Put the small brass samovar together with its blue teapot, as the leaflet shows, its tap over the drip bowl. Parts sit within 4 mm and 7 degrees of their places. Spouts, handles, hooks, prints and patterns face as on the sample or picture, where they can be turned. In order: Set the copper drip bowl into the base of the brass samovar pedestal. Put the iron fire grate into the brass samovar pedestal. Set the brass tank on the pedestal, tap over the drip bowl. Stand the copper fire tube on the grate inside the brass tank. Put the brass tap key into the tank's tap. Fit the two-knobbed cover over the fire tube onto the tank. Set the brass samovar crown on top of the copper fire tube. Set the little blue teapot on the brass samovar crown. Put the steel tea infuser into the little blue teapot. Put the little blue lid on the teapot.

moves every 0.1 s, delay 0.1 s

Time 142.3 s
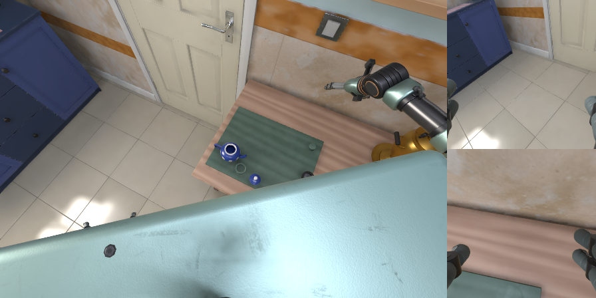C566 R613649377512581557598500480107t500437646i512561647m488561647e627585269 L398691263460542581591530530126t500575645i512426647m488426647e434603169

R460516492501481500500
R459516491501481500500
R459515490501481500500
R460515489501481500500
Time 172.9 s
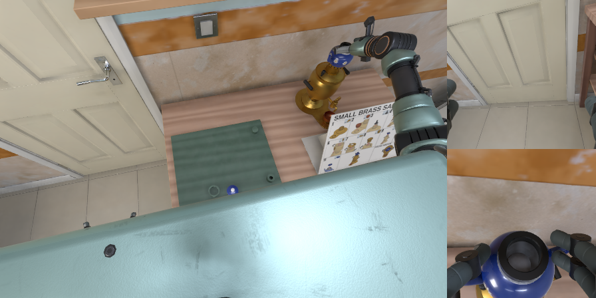C566 R618632417499562579597481516062t500460645i512538646m488539646e608596292 L398691263460542581591530530126t500575645i512426647m488426647e434603168

R496479496500495499500t500508500i500491500m500492500
R489478491500490498500t500512500i500488500m500488500
R478484484500486498500t500512500i500488500m500488500
R467492476500483497500t500512500i500488500m500488500
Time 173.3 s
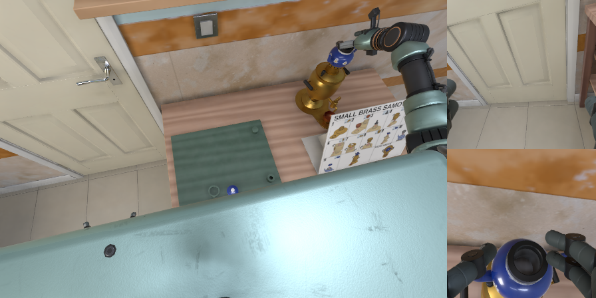C566 R614624415492562578594479526046t500468646i512530647m488531646e612594290 L398691262460542581591530530126t500575645i512426647m488426647e434603168

R462501471500483497500t500512500i500489500m500489500
R460507470500484498500t500502500i500498500m500499500
R460513470500485498500t500506498i500495499m500496499
R461517470500486498500t500501500i500499500m500499500
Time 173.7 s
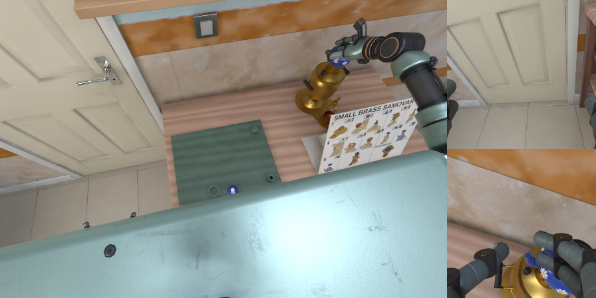C566 R597626403476562574584475548027t500478646i512521647m488522646e619591281 L398691263460541582591530530126t500575645i512426647m488426647e434603169

R463520469500487499500t500505499i500496499m500496500
R466523470500487499500t500507498i500494499m500495499
R467526469500487498500t500499500i500500501m500501500
R468526469501488498500t500502500i500498500m500498500
